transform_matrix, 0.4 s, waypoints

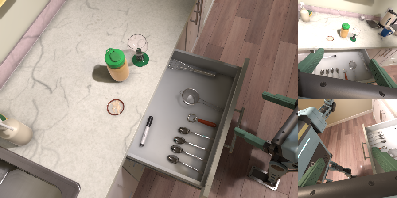R 406 -57 493, -35 79 -50, 94 31 -16, 110. L 356 384 509, 88 -13 -45, -13 -99 3, 104. Camera 396 670 1055, 31 -31 -90, -82 -57 -9
right matrix: -0.031 0.937 -0.347 0.406 0.526 0.310 0.792 -0.057 0.850 -0.158 -0.503 0.493; gripper: 0.110
left matrix: 0.452 -0.127 0.883 0.356 -0.029 -0.991 -0.128 0.384 0.892 0.032 -0.452 0.509; gripper: 0.104

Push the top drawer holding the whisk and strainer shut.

right matrix: -0.029 0.935 -0.353 0.406 0.528 0.314 0.789 -0.058 0.849 -0.163 -0.503 0.492
left matrix: 0.451 -0.126 0.883 0.355 -0.027 -0.991 -0.128 0.402 0.892 0.034 -0.451 0.479; gripper: 0.045
